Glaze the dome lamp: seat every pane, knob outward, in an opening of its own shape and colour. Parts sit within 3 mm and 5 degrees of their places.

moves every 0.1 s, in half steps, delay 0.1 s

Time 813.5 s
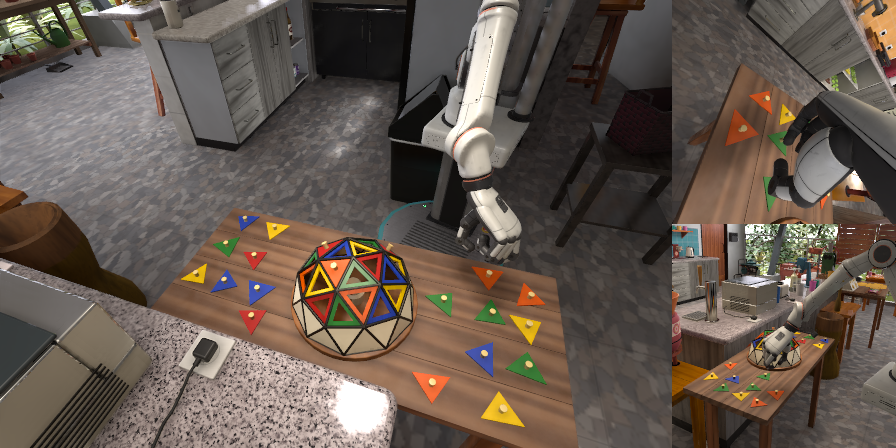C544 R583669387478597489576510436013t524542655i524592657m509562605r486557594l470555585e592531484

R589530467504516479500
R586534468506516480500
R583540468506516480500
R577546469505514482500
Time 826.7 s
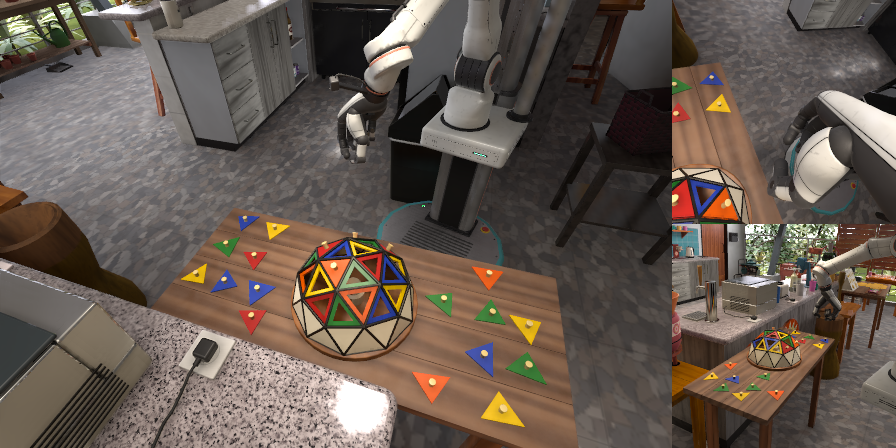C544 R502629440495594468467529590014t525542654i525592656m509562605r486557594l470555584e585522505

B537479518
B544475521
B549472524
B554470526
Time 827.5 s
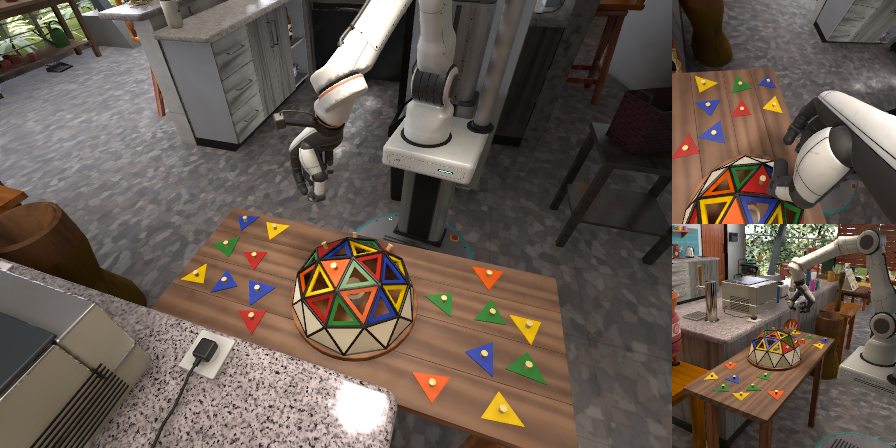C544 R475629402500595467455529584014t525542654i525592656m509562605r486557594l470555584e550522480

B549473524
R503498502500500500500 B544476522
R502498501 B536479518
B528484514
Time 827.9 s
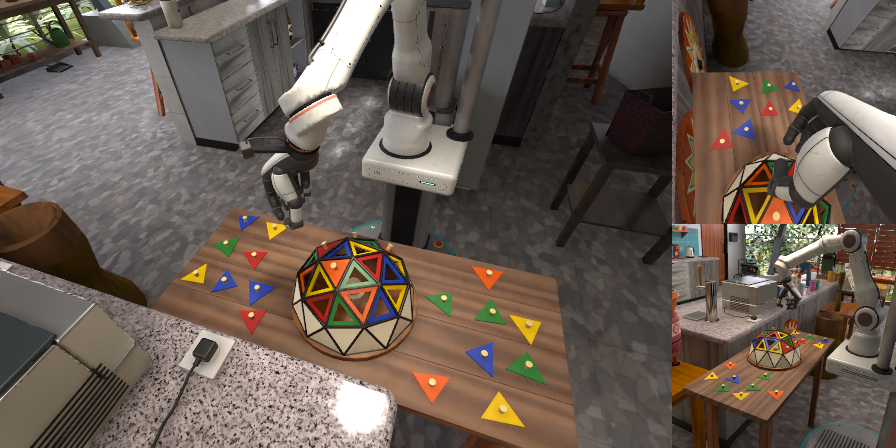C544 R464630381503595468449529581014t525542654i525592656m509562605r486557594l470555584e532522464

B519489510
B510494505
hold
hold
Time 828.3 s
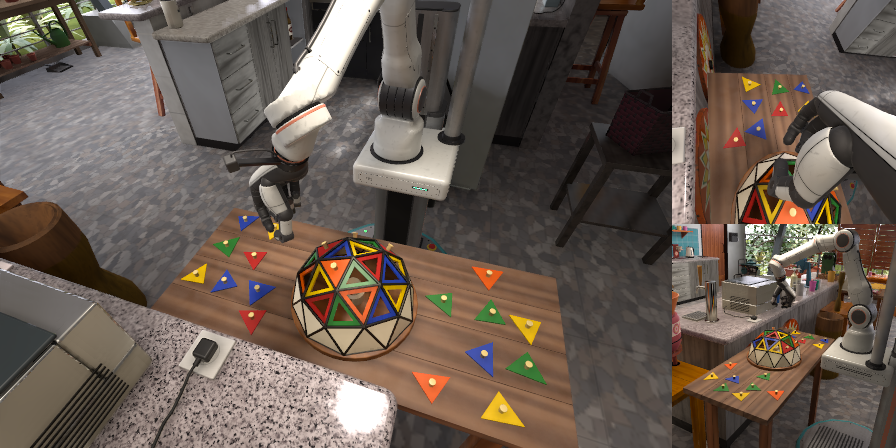C544 R460629374503595468447529580014t525542654i525592656m509562605r486557594l470555584e525522457

hold
hold
R499502504
R495512523
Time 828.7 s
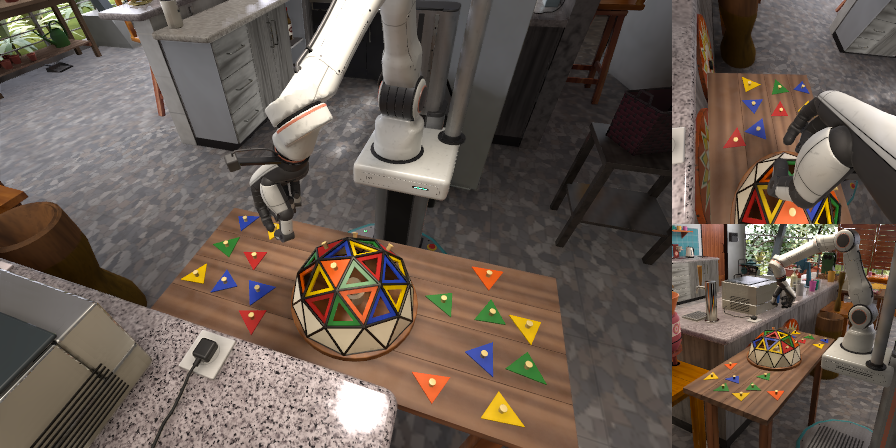C544 R460629374503595468447529580014t525542654i525592656m509562605r486557594l470555584e525522457

R488524544502500501500
R482538564504502501500
R478544574507502500500
R476548580509502501500
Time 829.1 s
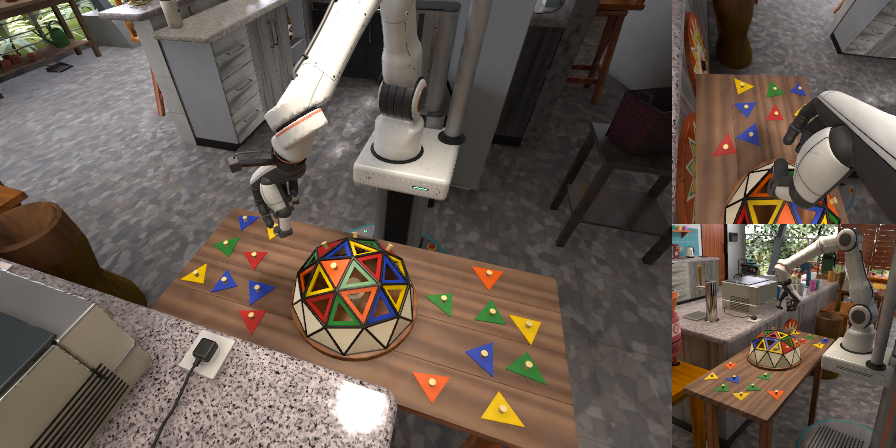C544 R457636385503595470447527581014t525542654i525592656m509562605r486557594l470555584e525521459

R476548580511504502500
R478552581513504502500
R477552578513504502500
R477552578513504502500
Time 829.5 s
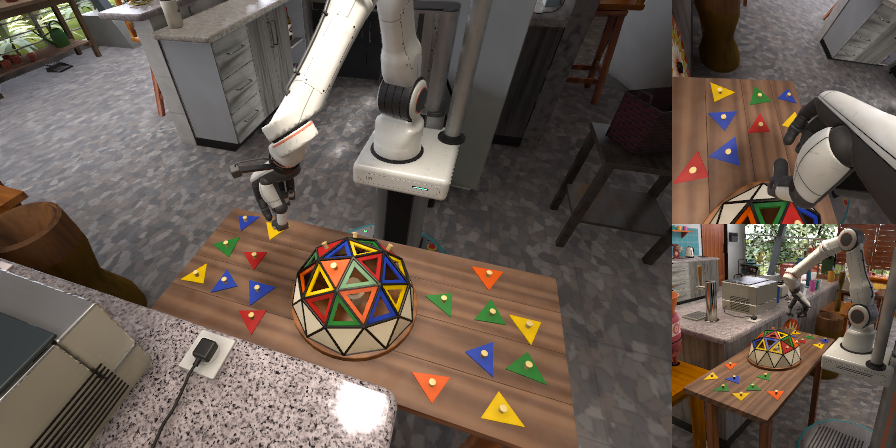C544 R453646400502597476448522583014t525542654i525592656m509562605r486557594l470555584e523521462

R477554578512504503500
R477556578512504503500
R478556577512504503500
R478556574512504503500
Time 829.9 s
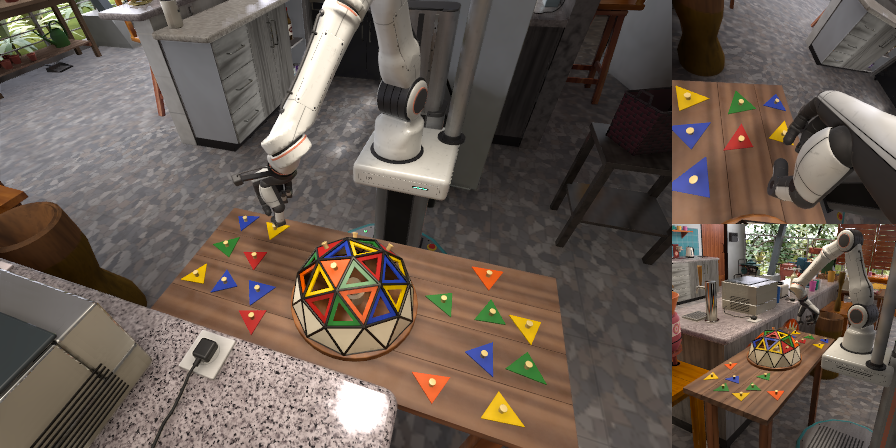C544 R447660420501599485451513586014t525542654i525592656m509562605r486557594l470555584e519522461

R479558572513504502500
R479562572513504502500
R479566568512502503500
R481570562511502505500
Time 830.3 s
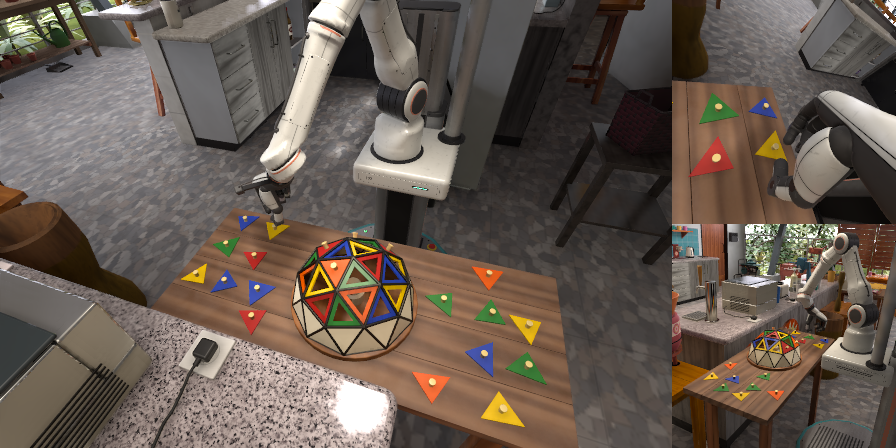C544 R442673436501600494453506588014t525542654i525592656m509562605r486557594l470555584e511526458

R487570553509504504500
R490564537
R494554520503500502500
R497530508503500502500
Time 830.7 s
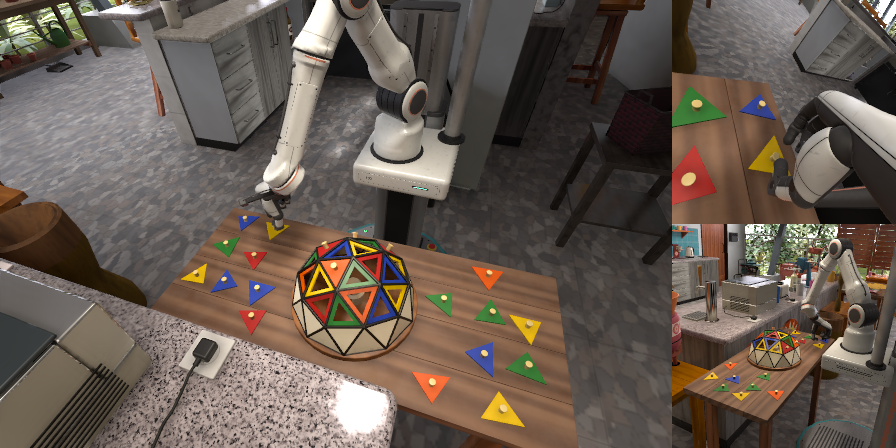C544 R440686446500600498454501589014t525542654i525592656m509562605r486557594l470555584e501533453

hold
R500498500
hold
hold
R502498501
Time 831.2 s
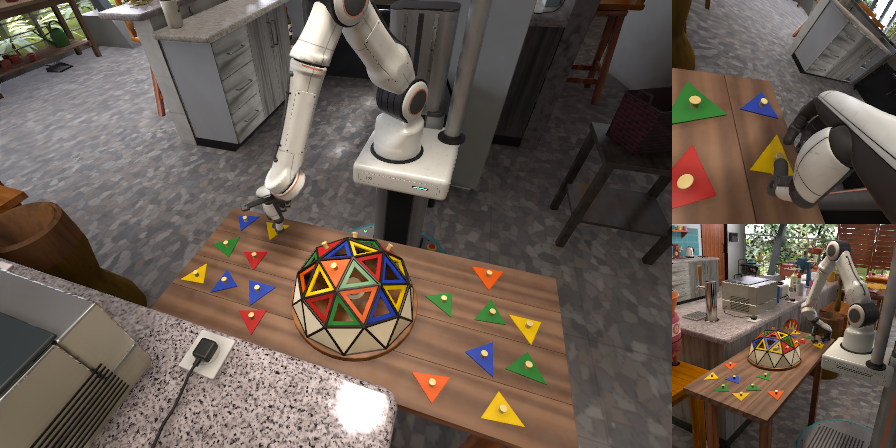C544 R439690447499600500454500589014t525542654i525592656m509562605r486557594l470555584e498535451

hold
R504498501
hold
R502500501
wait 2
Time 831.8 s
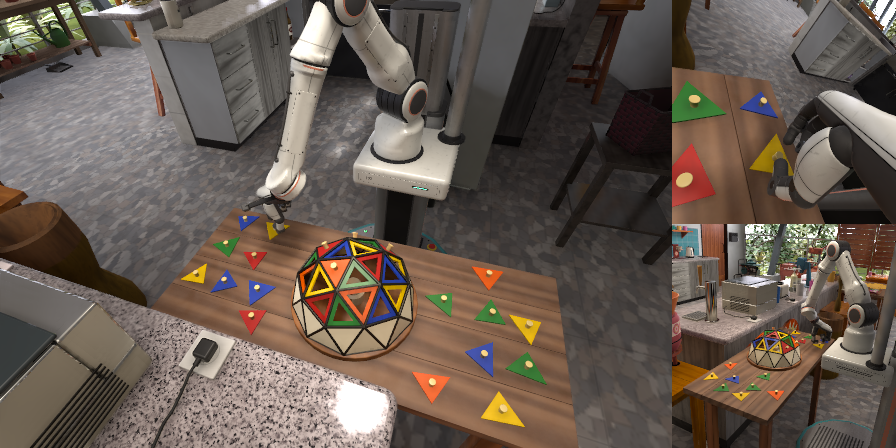C544 R440691447499600500454499589014t525542654i525592656m509562605r486557594l470555584e498535451

R501508498
R501518498t500502500i500498500
R501518498t500505500i500496500
R502512501
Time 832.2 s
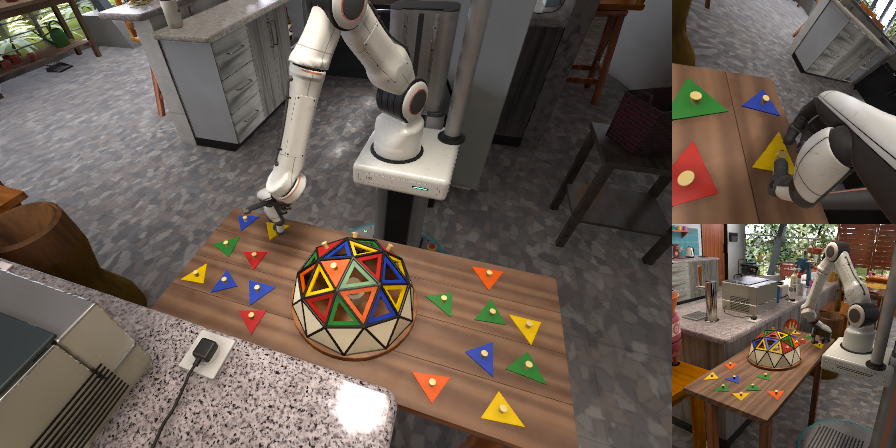C544 R440693447499600500454499589012t525543654i525591656m509562605r486557594l470555584e497537450

R502506501i500496500
Rt499502500i500496500
Ri500496500
Rt500502500i501495500
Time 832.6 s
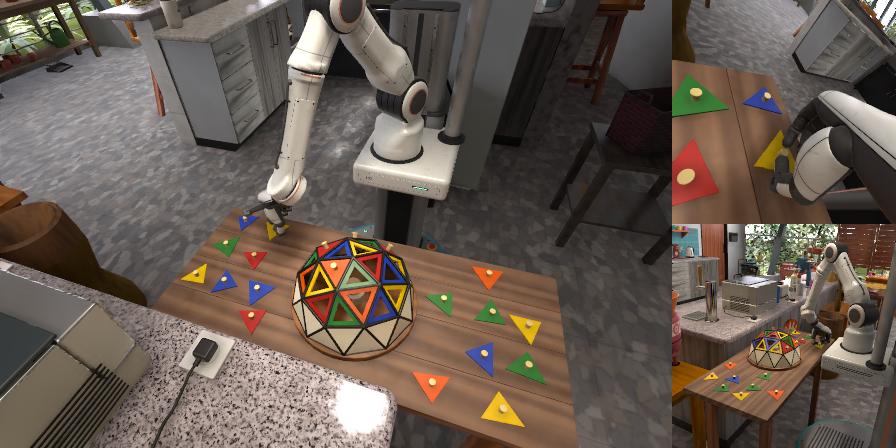C544 R440695447499600500454499589005t524547654i525586656m509562605r486557594l470555584e496538449

Rt500503500i500495500
Rt500503500i500495500
Rt500503500i500495500
Rt500500499i500499499r500500499
R500498500t501502499i501497498m500500497r500500496l500501497
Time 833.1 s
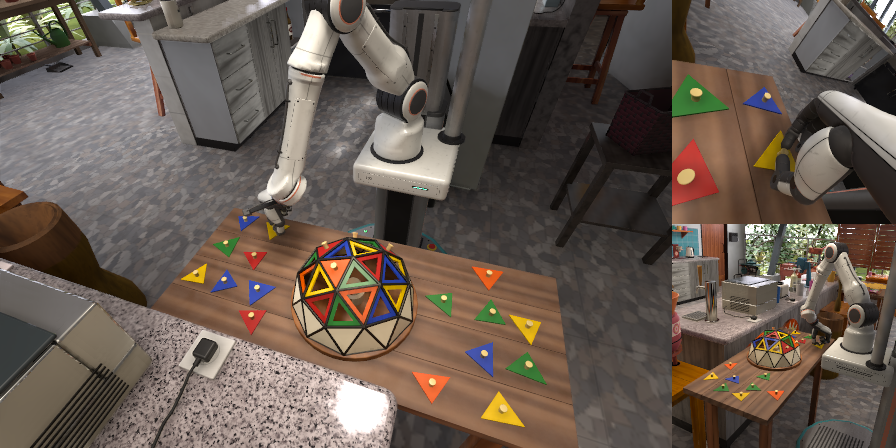C544 R440694447499600500454500589001t524550655i526582657m509561605r486557594l470555584e496538449

R500490500m500500495l501500496
R501478498t501504499i501496499r500500496l501501496
R503458495m500500495r500500496l501501496
R506440487501496498500m500500496r500500496
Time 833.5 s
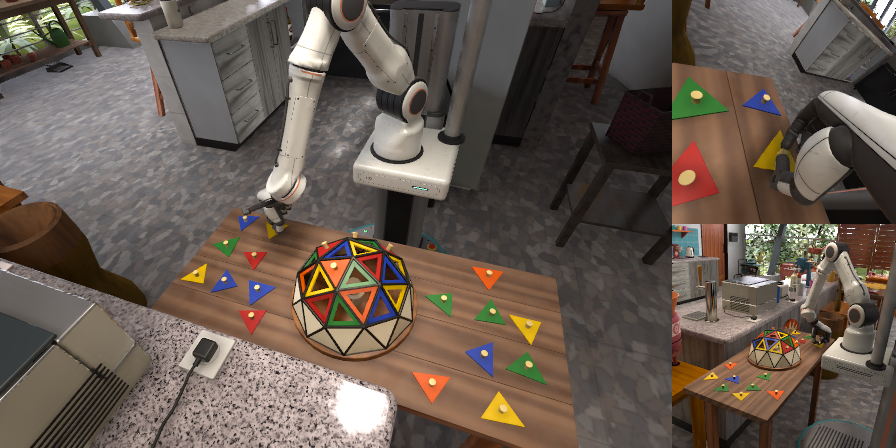C544 R440692447499600500454500589000t524550654i526581656m509562601r486557590l470556581e497537450

R511428472502488494500i500496498m500500496r500501496l500501497
R515422455505480489500m500500496r500501496l500501497
R516428443504472486500
R518438440504468483500t500504498m500501497r499501497l500501498
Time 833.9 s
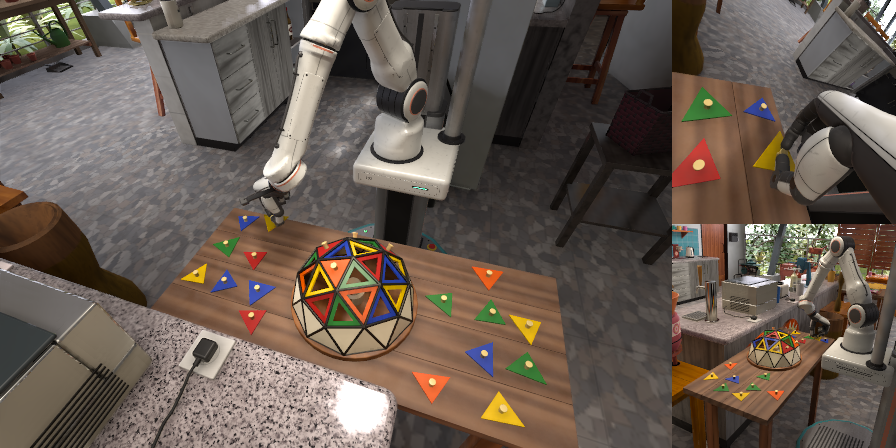C544 R442678441502600502447500584000t525550655i526580657m509562595r486558585l470558576e507529455

R520448437505468482500
R521452432503468481500
R520456429502468479500m500501499r500502499
R521458428500466481500
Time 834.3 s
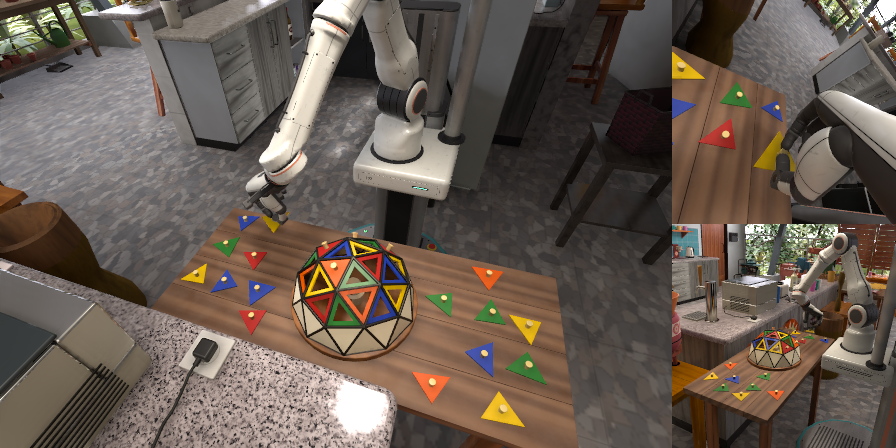C544 R446666427514599507428505570000t524550654i526580657m509563593r486558582l469559574e514526456

R524464427499468480500
R524466427499468480500
R524470427497468479500
R525472425495470478500
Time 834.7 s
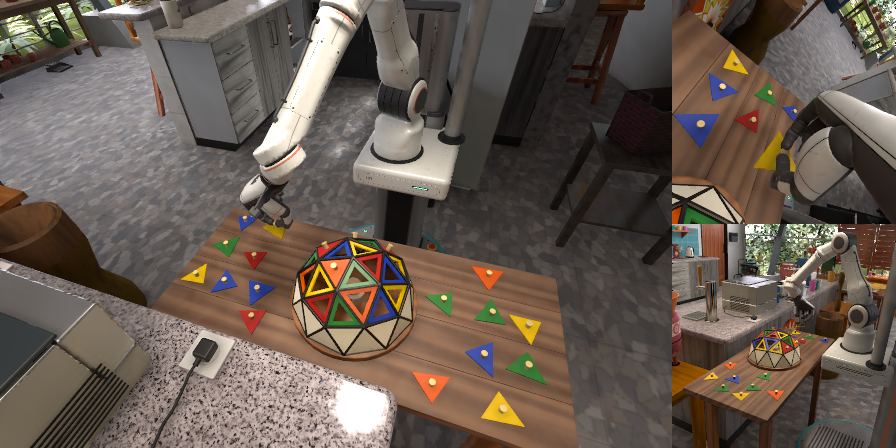C544 R452657411526596513415516550000t524550654i526580657m509564592r486560582l469559574e516525455

R526476424495470478500
R526478424494470477500
R529482423494470477500
R529486423493472478500
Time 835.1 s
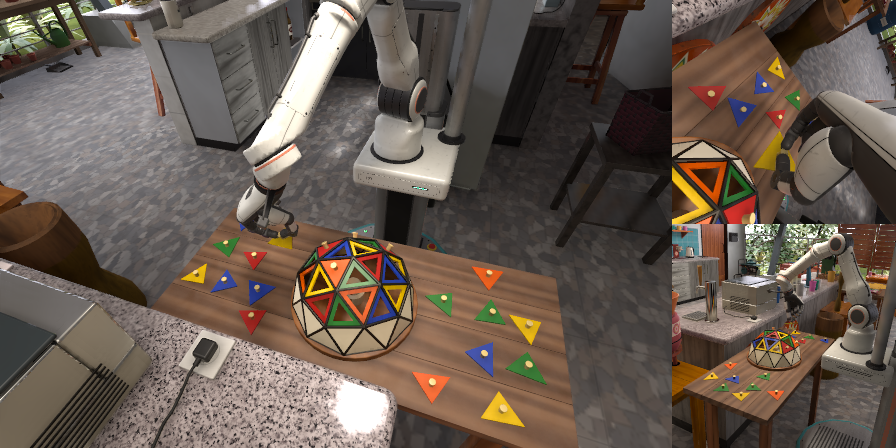C544 R458651394538591518410532529000t524550654i526580657m509564592r486560582l469559574e516527450

R532492423491472477500
R532496425489474476500
R539506423489476476500
R545516427490478479500
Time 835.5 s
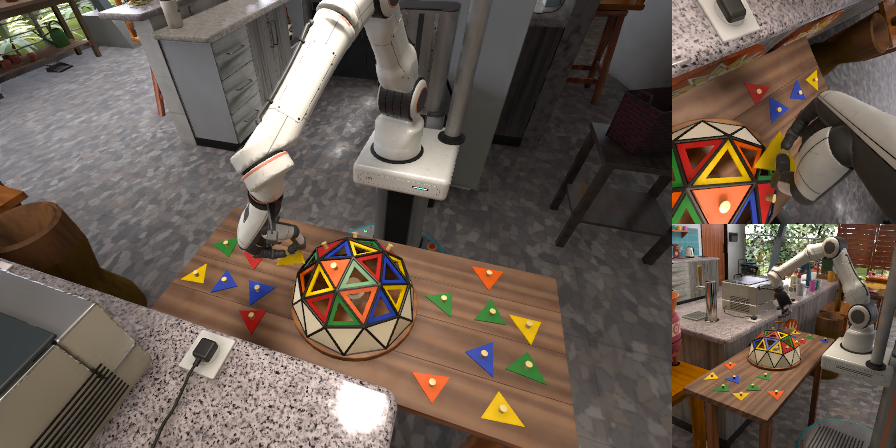C544 R465649377548585523412548508000t524550654i526580657m509564592r486560582l469559574e513532443

R547528447493486486500
R538532475496494492500
R523522491
R507508500
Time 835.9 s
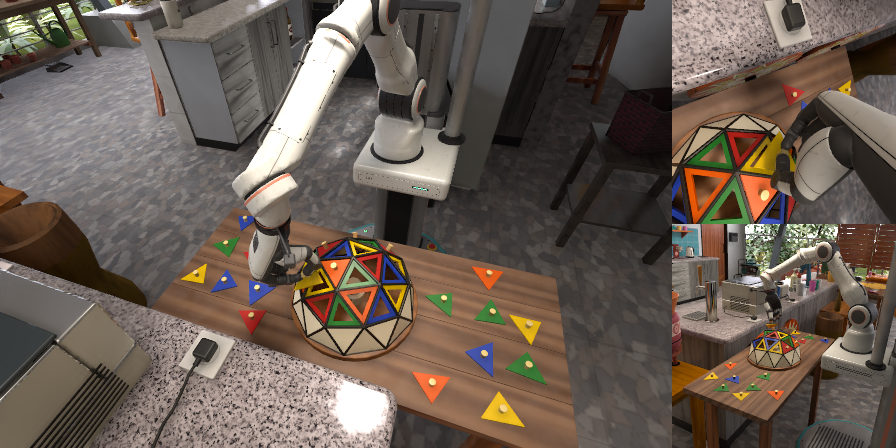C544 R474654366554580526418557495000t524550654i526580657m509564592r486560582l469559574e512537436

hold
R499498502
R500500500
R506508502499500502500
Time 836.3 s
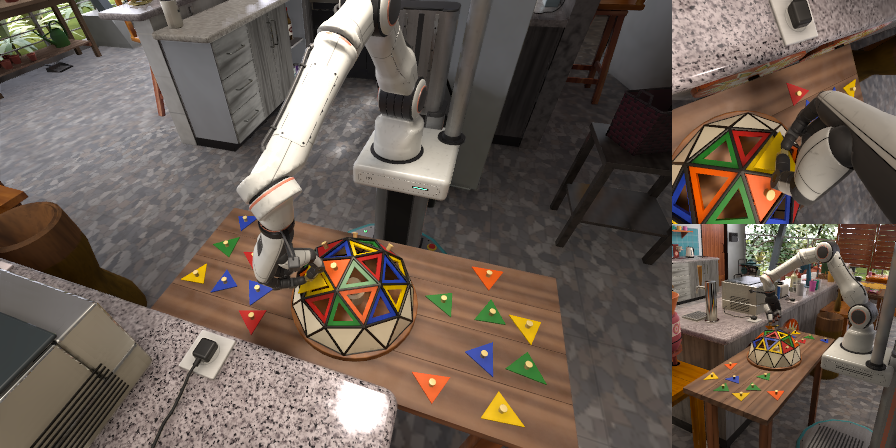C544 R475655365555580525418557495000t524550654i526580657m509564592r486560582l469559574e513537436

R514514504501500506500
R514516507503500507500
R513514506501500506500
R508510505
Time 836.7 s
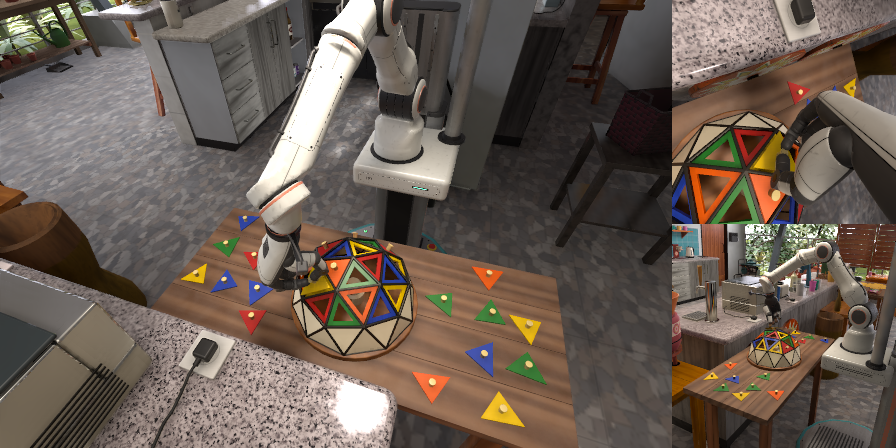C544 R477658366552581526417555496000t524550654i526580657m509564592r486560582l469559574e514537436

R507506504
R505506503
R505506503
hold
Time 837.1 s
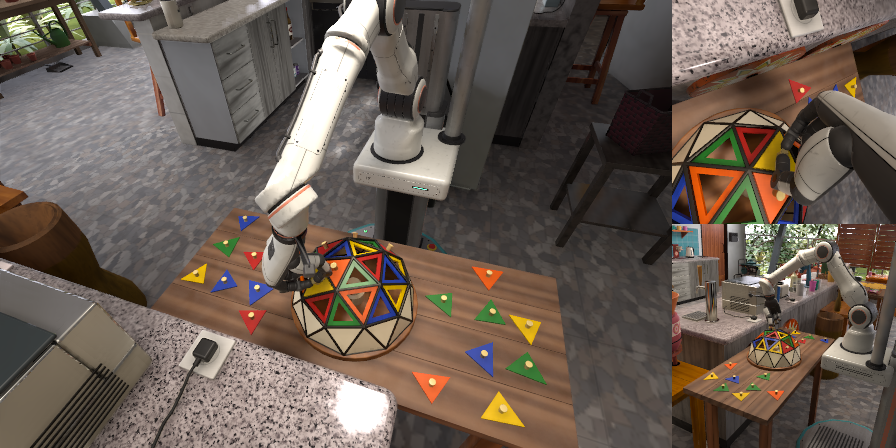C544 R479661366551582526416554496000t524550654i526580657m509564592r486560582l469559574e515537436

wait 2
Rt500502500i500498499
Rt499500500i500499500
Rt500499500i500501500
Rt500498500i500502500
Rt501498500i500502500
Rt500497500i499503500
Rt500495500i499506500m500499505r500498503l500498503
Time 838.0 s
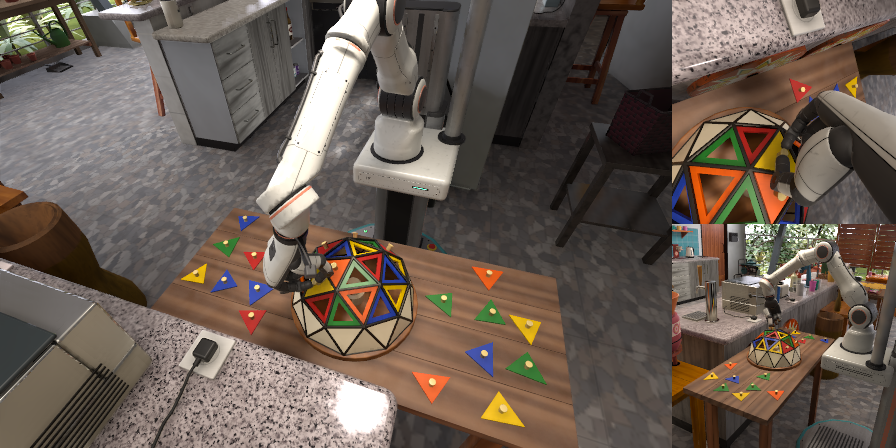C544 R479661366551582526416554496004t524548654i526583657m509564592r486560582l469559574e515537435

Rt500497500m500499508r500497505l501497504
Rm500499510r500496505l500499503
Rm500499507r500497505l500500502
Rm500499504r500500503l500500502
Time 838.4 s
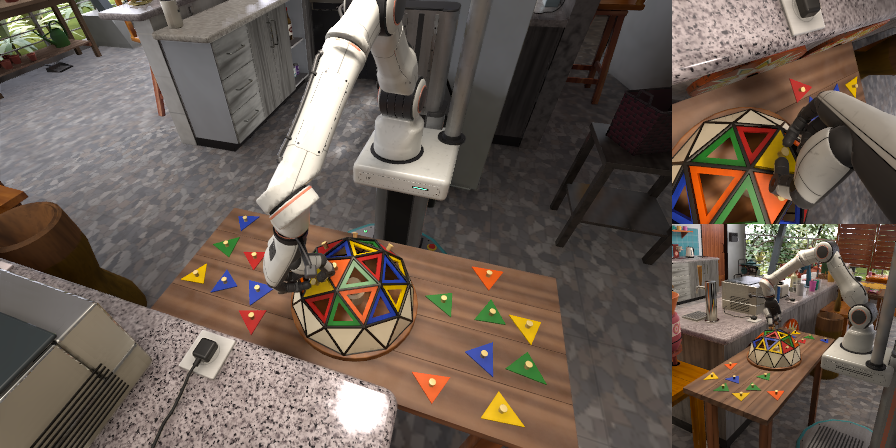C544 R479661367551582526416554496010t524544654i525589657m509562600r486557586l469556578e515537435

Ri500500499m500500503r500500503l501500502
R496492499t500498500i500502499r500500503l501500502
R488484497r500500503l500500502
R472474499t500498500i500502500r500501502l500500502
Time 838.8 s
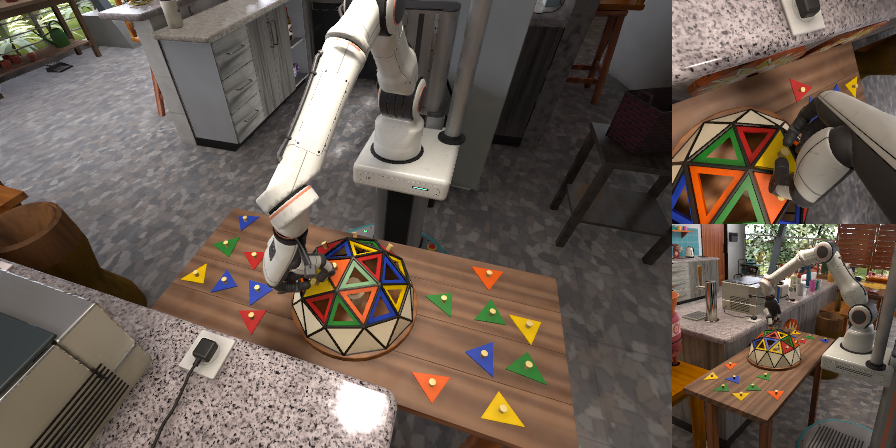C544 R479661366551582526416554496010t524544654i525590656m509561605r486556591l470556580e515537436

R451466499499500502500r500501502l500500502
R428468508498500506500l501500502
R412482521498502511500r500501501
R403498532495506516500l501499501
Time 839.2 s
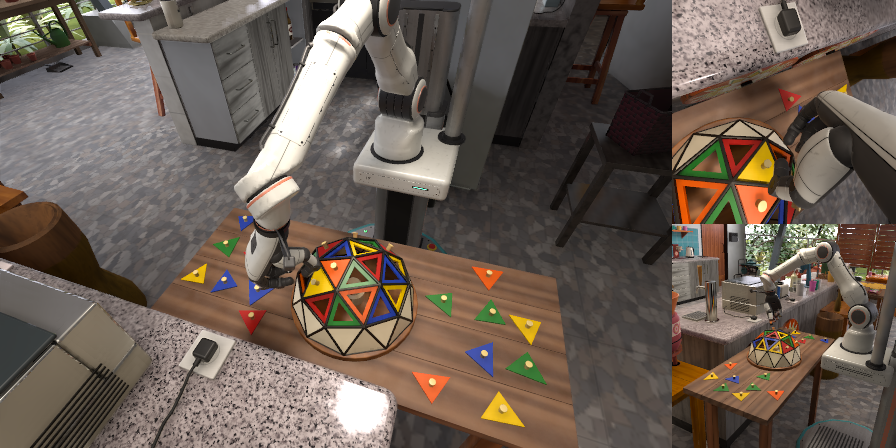C544 R468655366550583525415552495013t524542654i525591656m509562605r486556593l469556583e512537437

R404510537492506519500l500499501
R406516541493506522500
R408520542493508522500
R409524543493508522500
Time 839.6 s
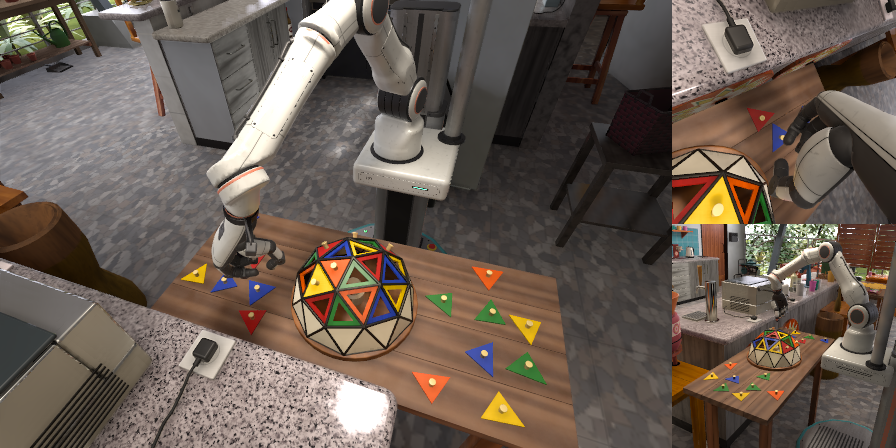C544 R447656374540590520409541497013t524542654i525591656m509562605r486557594l470555584e506537440

R411528545492506523500
R411530545490506522500
R413534546490508522500
R415538545491508521500
